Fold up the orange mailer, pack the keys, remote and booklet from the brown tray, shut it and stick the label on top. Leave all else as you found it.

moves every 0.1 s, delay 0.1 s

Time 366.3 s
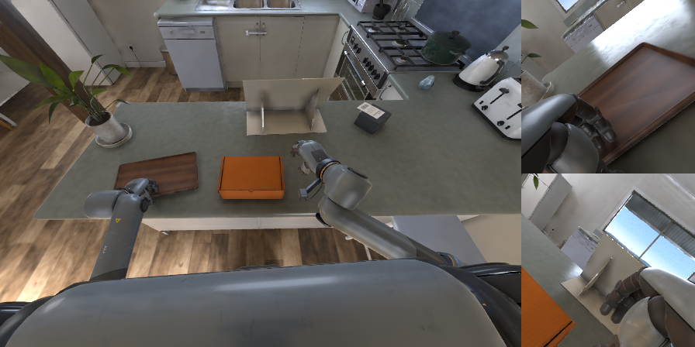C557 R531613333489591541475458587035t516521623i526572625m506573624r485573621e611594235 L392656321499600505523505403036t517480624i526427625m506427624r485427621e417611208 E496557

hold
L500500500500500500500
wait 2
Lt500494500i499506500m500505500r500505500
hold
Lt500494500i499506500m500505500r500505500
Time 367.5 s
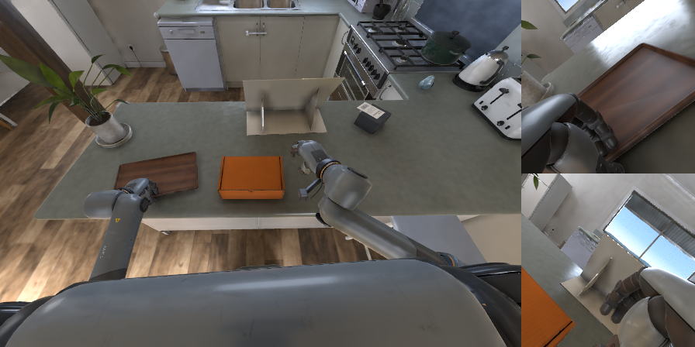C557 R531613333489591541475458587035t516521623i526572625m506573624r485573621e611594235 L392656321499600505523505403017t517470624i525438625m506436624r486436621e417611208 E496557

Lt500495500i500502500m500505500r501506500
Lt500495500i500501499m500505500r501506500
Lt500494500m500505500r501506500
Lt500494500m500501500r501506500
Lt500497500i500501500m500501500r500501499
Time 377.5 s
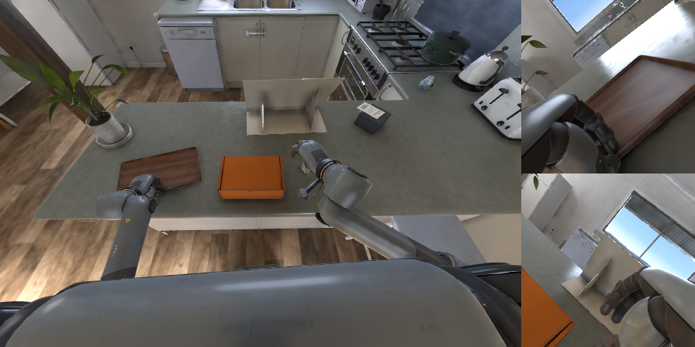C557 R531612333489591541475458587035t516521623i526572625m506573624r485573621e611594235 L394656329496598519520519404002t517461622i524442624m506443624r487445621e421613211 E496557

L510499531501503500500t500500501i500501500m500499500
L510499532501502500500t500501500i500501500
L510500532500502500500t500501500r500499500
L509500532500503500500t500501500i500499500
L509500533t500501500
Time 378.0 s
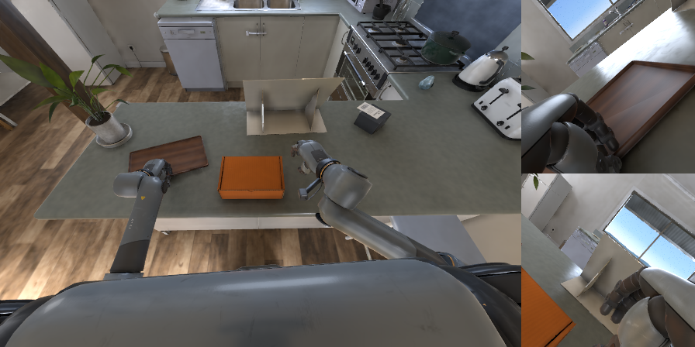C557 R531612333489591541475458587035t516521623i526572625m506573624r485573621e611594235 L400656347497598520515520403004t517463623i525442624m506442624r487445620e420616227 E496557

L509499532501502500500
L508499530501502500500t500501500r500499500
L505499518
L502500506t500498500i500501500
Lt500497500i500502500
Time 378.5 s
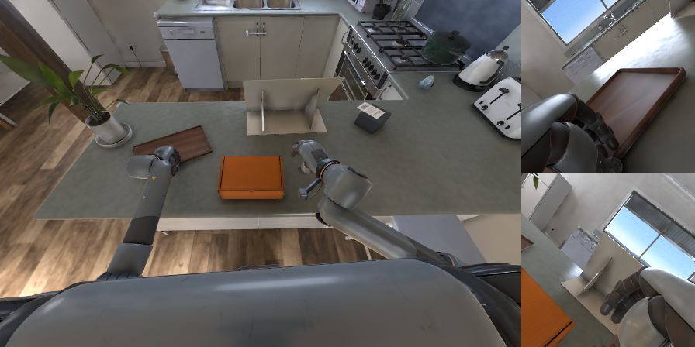C557 R531613333489591541475458587035t516521623i526572625m506573624r485573621e611594235 L404656362498598520512520403007t517465623i525440624m506442624r487444620e420615241 E496557

Lt500497499
Lt500497499m500501500
hold
Lt500499500
Li500501500r500499500
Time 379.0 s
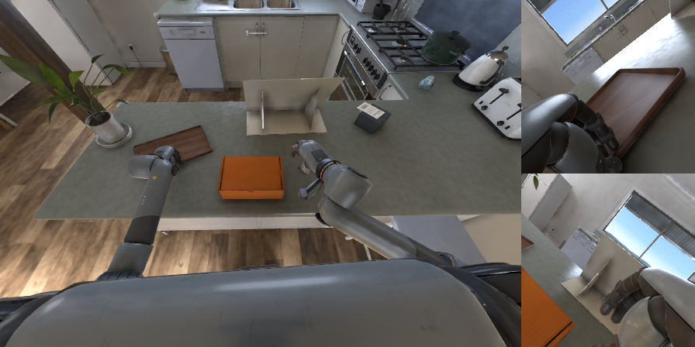C557 R531612333489591541475458587035t516521623i526572625m506573624r485573621e611594235 L404656363498598521512521403005t517464623i525441625m506443624r487444620e420615241 E496557

L499501500t499500500
hold
Lm500499501
L500500500r500499500
Li500500499
Li500499500m500501499r500501500
Lt500501500m500500499r500499500
Lt500502500i500498500m500499499r500498500
Lt500503500i500498500m500497500r500497500
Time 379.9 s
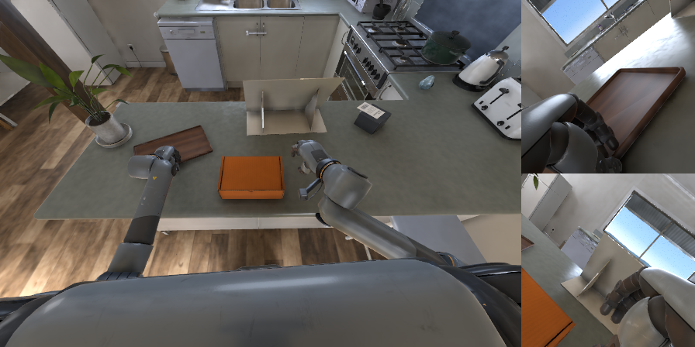C557 R531612333489591541475458587035t516521623i526572625m506573624r485573621e611594235 L404656363498598521512521403007t517465623i525440625m506443624r486442621e420615241 E496557

Lt500503500i500497500m500496500r500497500
Lt500507500i501494500m500493500r499493500
Lt500508500m500494501
Lt500508500m500495501
Lt500506501i500499500
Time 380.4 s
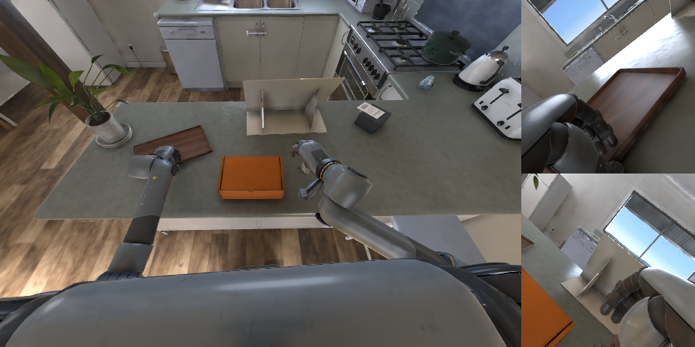C557 R531612333489591541475458587035t516521623i526572625m506573624r485573621e611594235 L404656363498598521512521403019t517470623i525434625m506436624r486435620e420615241 E496557

Lt500505501
hold
L499496499
L496487497500499500500
L487485493500496500500t500499500
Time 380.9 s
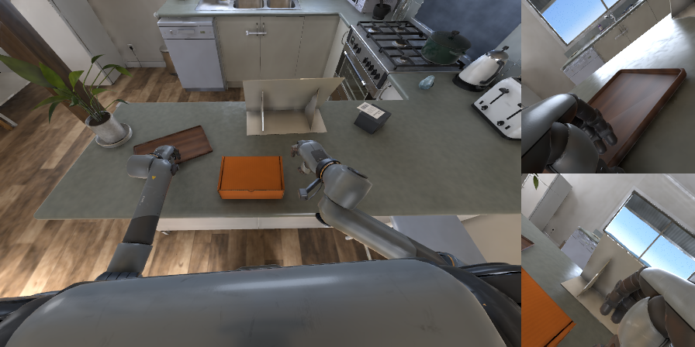C557 R531613333489591541475458587035t516521623i526572625m506573624r485573621e611594235 L404655362498598521512521403026t517476624i525433625m506434625r486434621e420615241 E496557

L475492487499491500500t500497500
L467498482499487500500
L465500481499487500500t500498500
L465500481499487500500
L465500481498487500500t500499500
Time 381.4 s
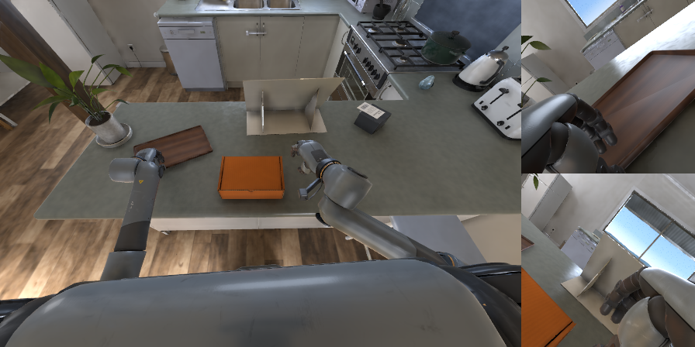C557 R531612333489591541475458587035t516521623i526572625m506573624r485573621e611594235 L388652354494598519530519407024t517474624i525433625m506434625r486434621e419615237 E496557

L468503483498488500500
L474506486499490500500
L483510491500493500500
L493512496
L499510499
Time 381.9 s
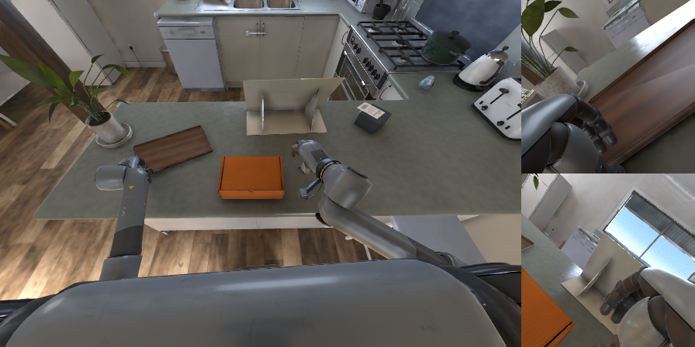C557 R531612333489591541475458587035t516521623i526572625m506573624r485573621e611594235 L375655346492598516547518413023t517473624i525433625m506434625r486434621e420616234 E496557

hold
Lr500499501
hold
hold
Lt500494500i500505500m500505500r500504501
L500503500501500500500
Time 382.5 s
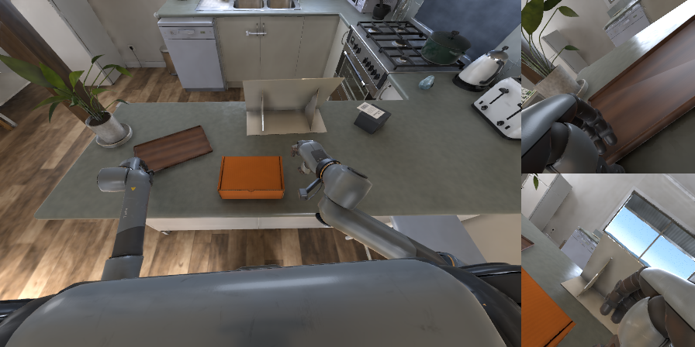C557 R531612333489591541475458587035t516521623i526572625m506573624r485573621e611594235 L375656346491598516547518413023t517473624i525433625m506434625r486434620e421616234 E496557

Lm500505500r500504500
L501504499i500501500m500501500r500505500
Lt500495498i500503499m500502499
Lt501491497i500505499m500503499
Lt501490497i500506499
Li500504499
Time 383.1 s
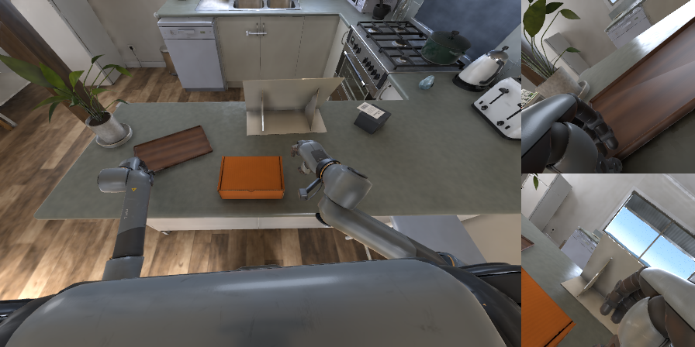C557 R531612333489591541475458587035t516521623i526572625m506573624r485573621e611594235 L374656347490598517546520414007t517463622i525440624m506440624r486436622e421616234 E496557

Lt500498500i500501500r501508499
Lt500501500i500499500r501509499
Lr501506499
L500501499t500504501i500497501m500498501
L502497500t500508502i501494501m500495501r500498499
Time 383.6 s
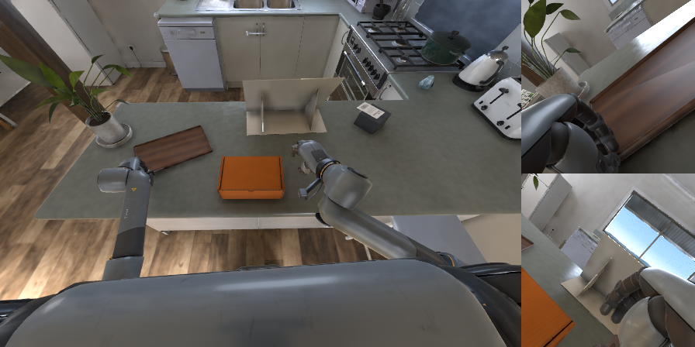C557 R531612333489591541475458587035t516521623i526572625m506573624r485573621e611594235 L374655347490598517546520414001t517460621i524443623m506442624r486440622e421616234 E496557

L507496504499500498500t499511502i501493501m500493501r500495499
L512496507499500498500t499509501i501494500r499493500
L509499505i500497500
L504502502
L501506500
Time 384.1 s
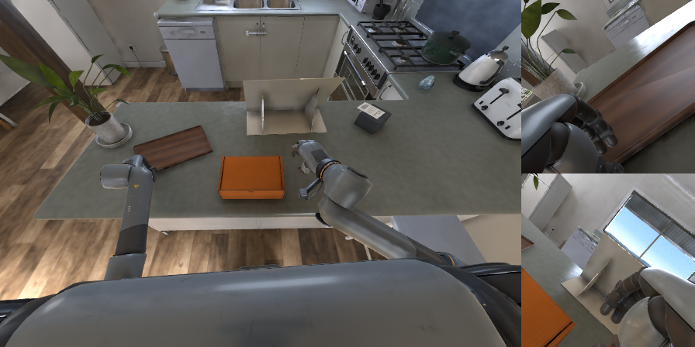C557 R531612333489591541475458587035t516521623i526572625m506573624r485573621e611594235 L378654348492598516547518413020t517471623i525435624m506435625r486435621e422616235 E496557

L500507500
L500505500
hold
L500501500
hold
